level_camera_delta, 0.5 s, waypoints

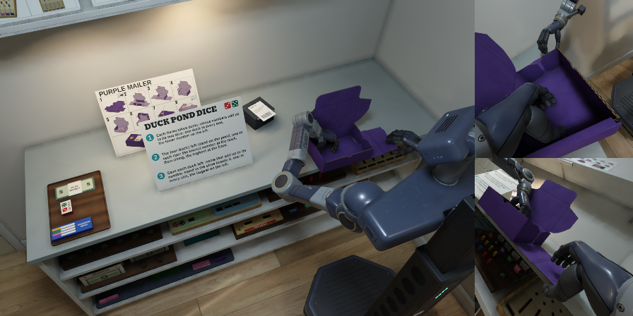R 675 1274 1109, -51 77 39, -60 -64 47, 50, tips 15 14 124, 21 79 125, 4 79 125, -13 80 121, -28 82 109. L 378 1271 1073, 9 99 -14, -93 3 -37, 50, tips 15 -15 125, 21 -79 125, 4 -79 125, -13 -80 121, -27 -81 110. Base. Camera 1290, -1 77 64, 100 1 0

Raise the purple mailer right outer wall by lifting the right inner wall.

R477432504496479494501t499500501m500500500r500500500l500500500 L499508498499500500508t500506500m500496501r500500500l500500500
